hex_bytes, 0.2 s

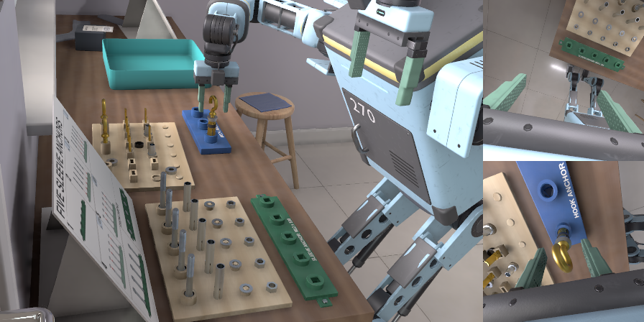R -24 568 1356, -1 100 0, 98 0 18, 54. L 235 270 795, 0 100 0, -41 0 91, 110. Base. Camera 689, 4 47 88, 100 -9 0

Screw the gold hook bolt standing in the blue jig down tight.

7FE7FC80680F80096EDEA800800800800800800000800800800
